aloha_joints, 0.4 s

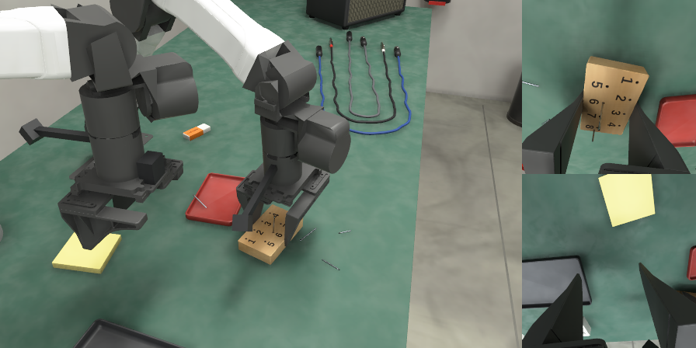R joints 52 32 65 84 92 46, 270 13 114, 2 -3 -100, -10 99 -3, 75. L joints 15 33 84 65 99 93, 444 177 21, 1 15 -99, -98 21 2, 59. Camera 632 -357 523, -29 77 -57, 93 36 1
[0.266, 0.570, 1.469, 1.135, 1.722, 1.630, 0.79, 0.912, 0.553, 1.140, 1.460, 1.607, 0.809, 1.00]

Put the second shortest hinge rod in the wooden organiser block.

[0.261, 0.570, 1.478, 1.122, 1.710, 1.624, 0.66, 0.912, 0.553, 1.140, 1.460, 1.607, 0.809, 1.00]
